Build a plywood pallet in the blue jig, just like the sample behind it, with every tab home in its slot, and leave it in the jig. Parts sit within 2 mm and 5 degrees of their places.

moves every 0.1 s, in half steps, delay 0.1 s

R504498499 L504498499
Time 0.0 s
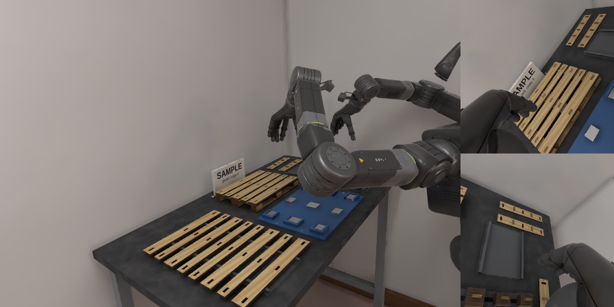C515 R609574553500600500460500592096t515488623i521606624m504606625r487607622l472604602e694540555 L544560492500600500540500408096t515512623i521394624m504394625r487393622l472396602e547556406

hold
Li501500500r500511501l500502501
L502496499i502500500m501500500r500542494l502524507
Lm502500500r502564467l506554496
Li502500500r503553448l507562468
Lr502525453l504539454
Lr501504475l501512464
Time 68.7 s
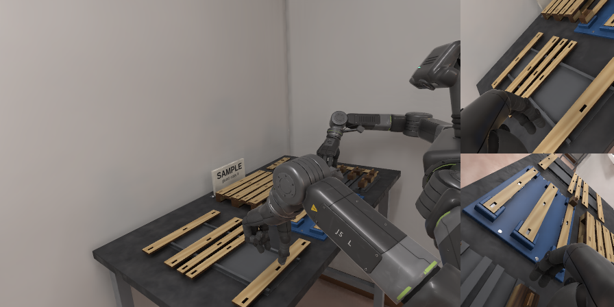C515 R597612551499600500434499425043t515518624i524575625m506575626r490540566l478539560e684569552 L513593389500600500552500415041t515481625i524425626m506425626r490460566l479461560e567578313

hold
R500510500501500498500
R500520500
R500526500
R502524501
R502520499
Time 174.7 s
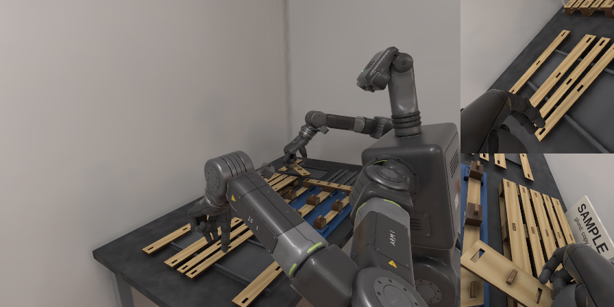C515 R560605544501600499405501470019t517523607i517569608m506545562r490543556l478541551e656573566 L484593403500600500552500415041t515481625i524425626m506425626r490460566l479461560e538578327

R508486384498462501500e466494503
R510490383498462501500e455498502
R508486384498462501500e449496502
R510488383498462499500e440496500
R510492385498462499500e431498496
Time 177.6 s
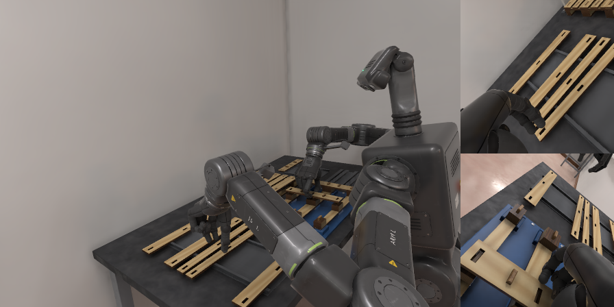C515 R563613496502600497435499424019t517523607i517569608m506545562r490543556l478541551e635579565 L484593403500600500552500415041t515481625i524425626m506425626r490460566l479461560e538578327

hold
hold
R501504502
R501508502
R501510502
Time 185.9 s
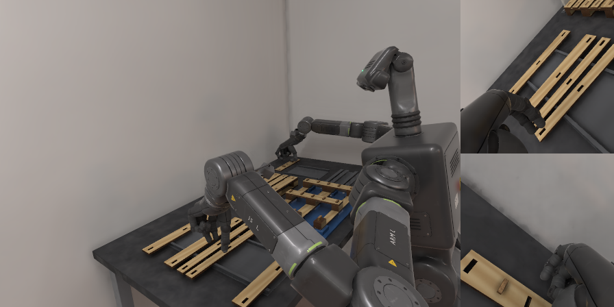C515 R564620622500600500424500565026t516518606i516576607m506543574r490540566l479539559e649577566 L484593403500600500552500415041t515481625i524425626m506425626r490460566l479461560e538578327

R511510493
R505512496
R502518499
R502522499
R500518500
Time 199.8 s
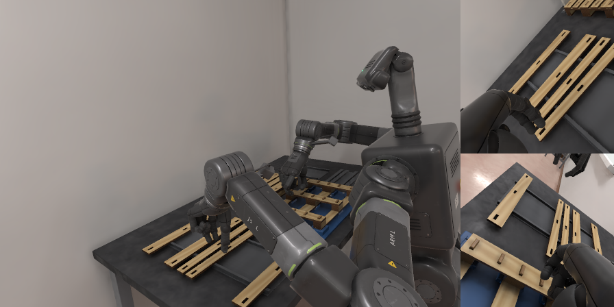C515 R549603488500600498423499436027t516518607i516576608m506544574r490540566l478539559e619572561 L484593403500600500552500415041t515481625i524425626m506425626r490460566l479461560e538578327

R553486604500530500500e612494531
R555488603501530498500
R557486603501530498500
R558484600502530499500
R562486599502530499500
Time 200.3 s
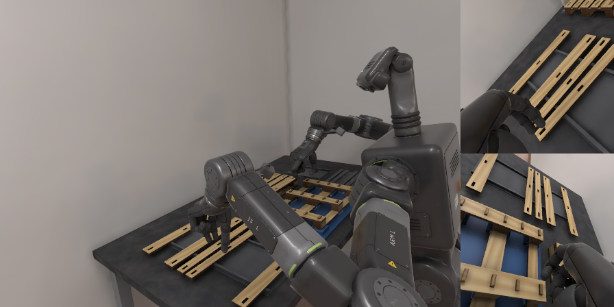C515 R562599513500600498409499458027t516518607i516576608m506544574r490540566l478539559e647571566 L484593403500600500552500415041t515481625i524425626m506425626r490460566l479461560e538579327

R568486597502530499500
R570486591500530500500
R574488588500532500500e612490471
R580486586502532499500e612488463
R582486581501530498500
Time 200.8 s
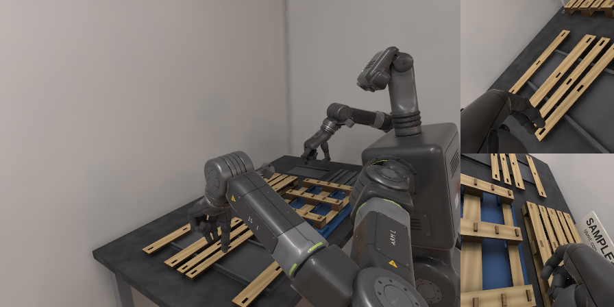C515 R578597534499600498402499482027t516518607i516576608m506544574r490540566l478539559e671570563 L484593403500600500552500415041t515481625i524425626m506425626r490460566l479461560e538578327

R588488578499530498500
R589488575499530498500
R592486572502530499500
R593486568502530499500
R595486565502530499500
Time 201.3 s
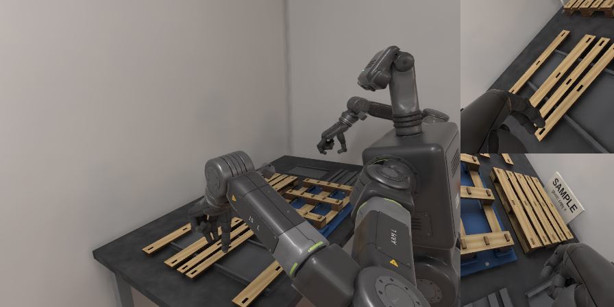C515 R603593554499600499401499510027t516518607i516576608m506544574r490540566l478539559e701568546 L484593403500600500552500415041t515481625i524425626m506425626r490460566l479461560e538578327

R598488564499530498500e565502435
R596488563499530498500
R592488562501528498500
R579494555501526498500
R564502543501520498500
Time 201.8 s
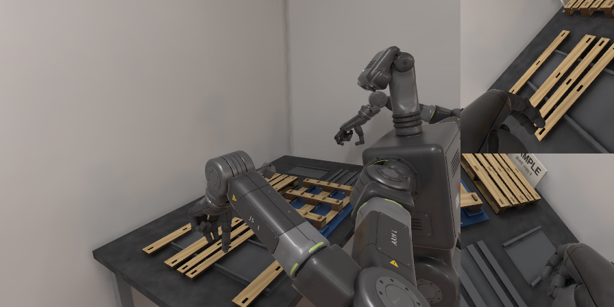C515 R626590570499600500406500535027t516518607i516576608m506544574r490540566l478539559e715568531 L484593403500600500552500415041t515481625i524425626m506425626r490460566l479461560e538578327

R541512528500512500500
R521516517500508500500
R508514506
hold
hold
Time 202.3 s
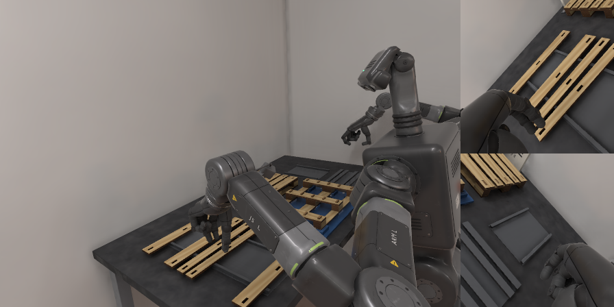C515 R632593573499600500409500541027t516518607i516576608m506544574r490540566l478539559e718567526 L484593403500600500552500415041t515481625i524425626m506425626r490460566l479461560e538578327

hold
hold
hold
R495500504
hold
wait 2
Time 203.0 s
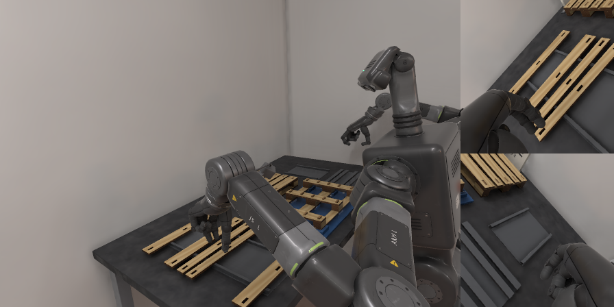C515 R632593574500600500409500541027t516518607i516576608m506544574r490540566l478539559e717567527 L484593403500600500552500415041t515481625i524425626m506425626r490460566l479461560e538578327

B500501500
B496508500
B490520500
B483534499
B477545499
B474550500
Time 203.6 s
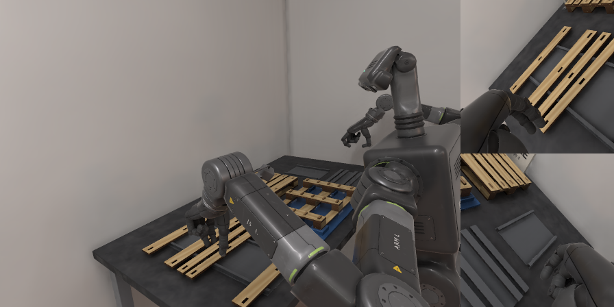C515 R629594564500600499409500541027t516518607i516576608m506544574r490540566l478539559e714567513 L481593394500600500552500415041t515481625i524425626m506425626r490460566l479461560e534578313

B474550500
B477545499
B483535499
B489522500
B496509500
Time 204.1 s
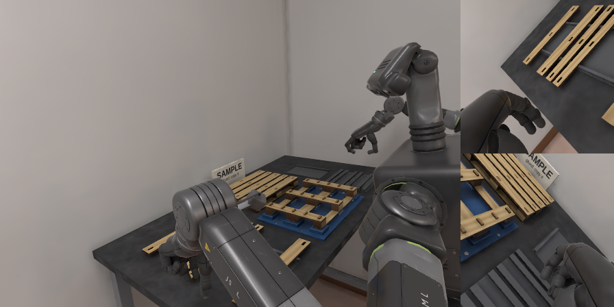C515 R623593537500600500409499542027t516518607i516576608m506544574r490540566l478539559e708567490 L475593367500600501552501415041t515481625i524425626m506425626r490460566l479461560e528578291

hold
hold
hold
hold
hold
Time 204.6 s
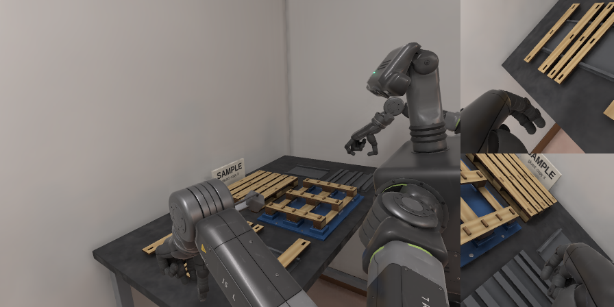C515 R623594537499600500409500542027t516518607i516576608m506544574r490540566l478539559e708567489 L475593367500600500552500415041t515481625i524425626m506425626r490460566l479461560e528578291

hold
hold
L508500512500514500500
L516502521500530500500
L527508532500548500500
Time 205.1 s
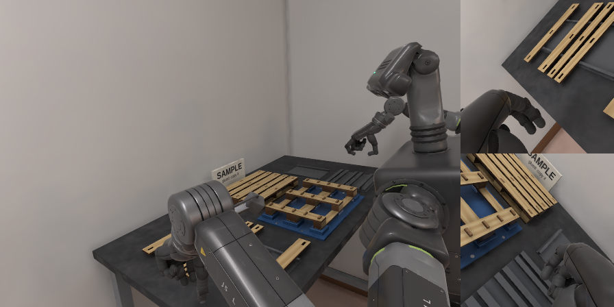C515 R623593537500600500409500542027t516518607i516576608m506544574r490540566l478539559e708567489 L476593368500600500547500412041t515481625i524425626m506425626r490460566l479461560e527578291

L534510540500560500500
L539512543500566500500
L539512543499568498500
L539512543499568498500
L539512543499566498500
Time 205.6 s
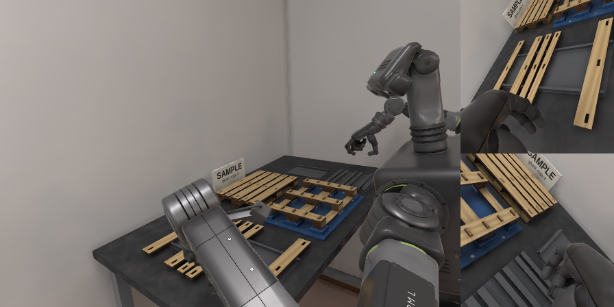C515 R623593537500600500409500542027t516518607i516576608m506544574r490540566l478539559e708567489 L485596378500600500496500400041t515481625i524425626m506425626r490460566l479461560e519575295

L539512545500566500500
L539512545500566500500
L539510543502568499500
L539510543501568498500
L537512544499566498500
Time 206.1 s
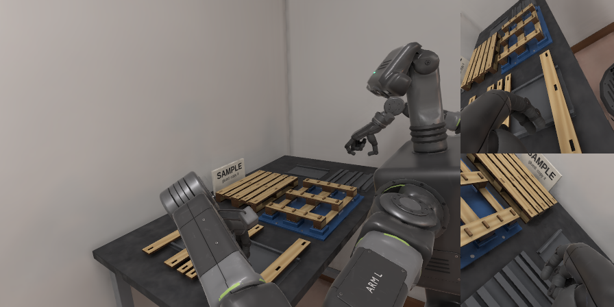C515 R622593537500600500409500542027t516518607i516576608m506544574r490540566l478539559e708567489 L495599388500600500441500419041t515481625i524425626m506425626r490460566l479461560e507569305

L539512543500566500500
L541512543500568500500e443474565
L541510543500566500500e449470570
L539510543500566500500
L539512543500566500500
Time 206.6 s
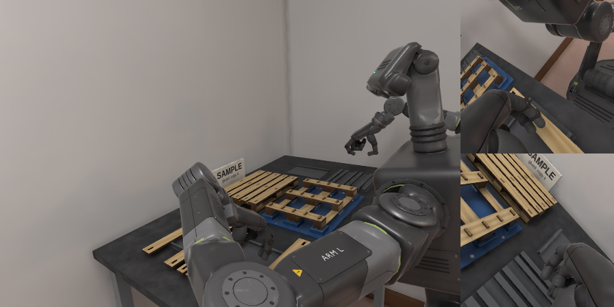C515 R622593537500600500409500542027t516518607i516576608m506544574r490540566l478539559e708567489 L505602399500600500406500465041t515481625i524425626m506425626r490460566l479461560e493563322

L539512543500566500500
L539510543499566498500
L540510541499566498500
L540512541500566500500e474486601
L538512541502566499500e481486605
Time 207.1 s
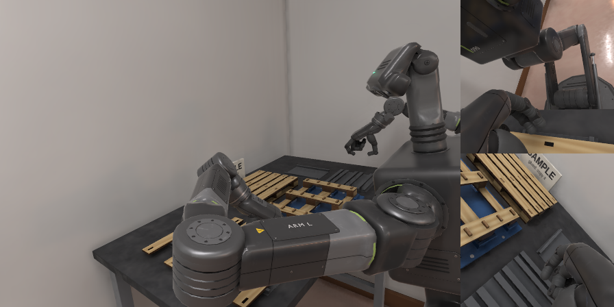C515 R622594537500600500409500542027t516518607i516576608m506544574r490540566l478539559e708567489 L515605410500600499402500522041t515481625i524425626m506425626r490460566l479461560e484560346

L538514541502566499500e487488605
L534524534500556500500
L526532526500542500500
L514534513500526500500
L505528505
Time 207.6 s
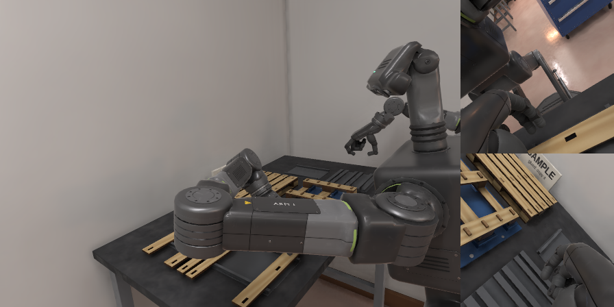C515 R623594537500600500409500542027t516518607i516576608m506544574r490540566l478539559e708567489 L523611419500600499423501564041t515481625i524425626m506425626r490460566l479461560e482560367

L501516498
hold
hold
hold
hold
hold
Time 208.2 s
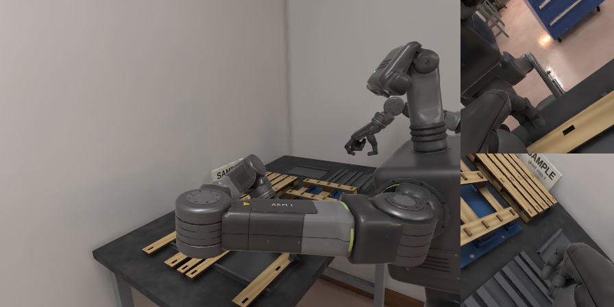C515 R622594537500600500409500541027t516518607i516576608m506544574r490540566l478539559e708567489 L523614419500600500425500566041t515481625i524425626m506425626r490460566l479461560e482561367

L497498497
hold
hold
L499500498
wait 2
L499508496500502500500
L500518494
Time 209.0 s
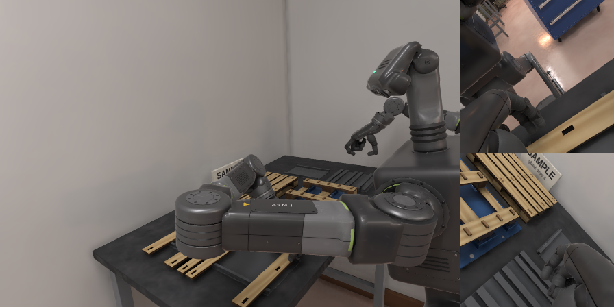C515 R622594537500600500409500542027t516518607i516576608m506544574r490540566l478539559e708567489 L523614419500600500425500566041t515481625i524425626m506425626r490460566l479461560e482562367

L500526494502502499500
L499526496
L499520498
L499512498
hold
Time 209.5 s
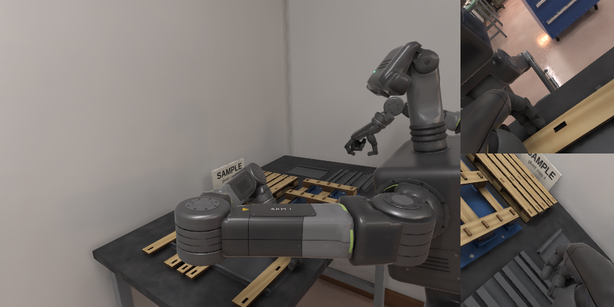C515 R622594537500600500409500542027t516518607i516576608m506544574r490540566l478539559e708567489 L523620419500600500425500567041t515481625i524425626m506425626r490460566l479461560e482565367

hold
hold
Lt500496500i500504500m500504500
Lt500494500i500506500m500506500
hold
Lt500495500i500506500m500506500
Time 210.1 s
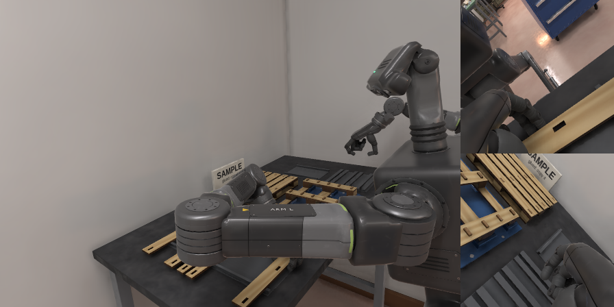C515 R622594537500600500409500542027t516518607i516576608m506544574r490540566l478539559e708567489 L523620418500600500425500567034t515478625i524429626m506429626r490460566l479461560e482565367

Lt500496499i499502499m500502499
Lt501492498i499504499m500503498r500499498l500499498
Lt501488497i499504499m500504498r500500497l501500497
hold
Li499506499m500505499r500500497l501500497
Lr500500497
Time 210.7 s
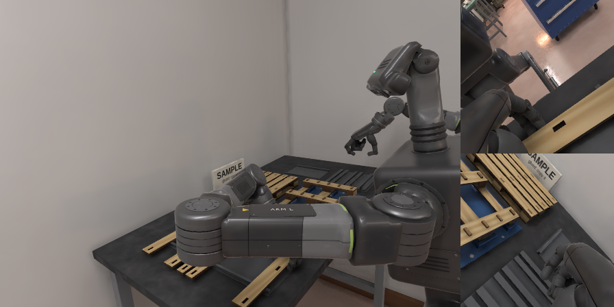C515 R622594537500600500409500542027t516518607i516576608m506544574r490540566l478539559e708567489 L523620418500600500425500566032t515477624i524430626m507430625r491460564l480461557e482565367

Lm500506498l500500497
Lr500500497l500500498
L499492498
L499476498r499500497l500499498e501484502
L501454502500496500500e502472501
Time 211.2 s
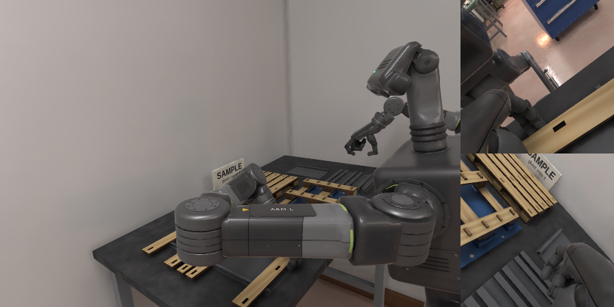C515 R622594537500600500409500542027t516518607i516576608m506544574r490540566l478539559e708567489 L523619418500600500425500567032t515477624i523430626m507430625r491460560l479461554e482565367

L502434506500490500500e504464501
L503434520500478500500m499505499r500499498l500499499
L507456533498462501500
L509478547498448501500
L510490551498444501500i500506499r500498499l500499499
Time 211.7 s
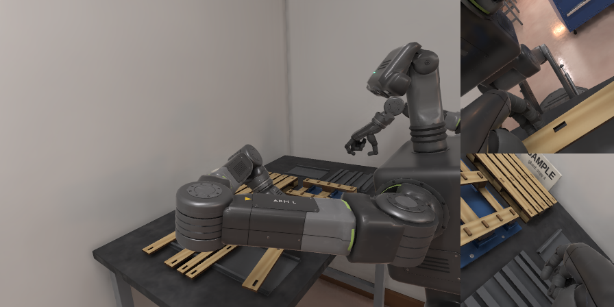C515 R623594537500600500409500542027t516518607i516576608m506544574r490540566l478539559e708567489 L524607425500600499411500546032t515477624i523430626m506430625r490459557l478459552e482558368

L510492551499442498500e502494506
L512494551499442498500e502486499
L512494551500442500500
L511494549500444500500
L511494549500444500500
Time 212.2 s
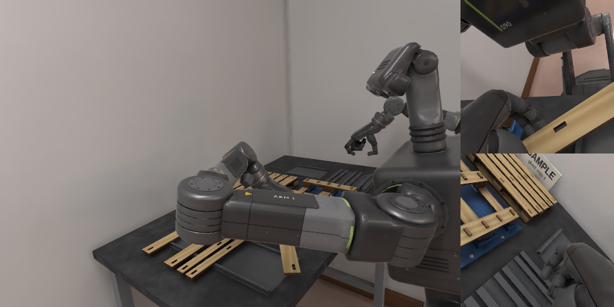C515 R622594537500600500409500542027t516518607i516576608m506544574r490540566l478539559e708567489 L527605438501600498400500499032t515477624i524430626m506430625r490458556l478458551e483556369

L509494549500444500500
L510494551500442500500e504478501
L512494551500444500500
L512494551501444502500
L513496548500444500500
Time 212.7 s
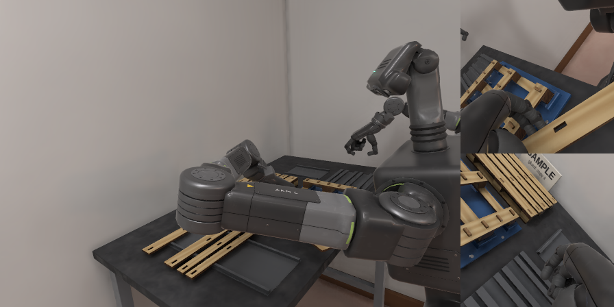C515 R622594537500600500409500541027t516518607i516576608m506544574r490540566l478539559e708567489 L530604452501600497413500452032t515477624i524430626m506430625r490458556l478458551e484551371

L511494549502442499500
Re498500501 L509492549502444499500e515454517
L512492551500444500500e521442525
L512494551500442500500e529432529
L512494551502442499500t499490498r499499500e537428536
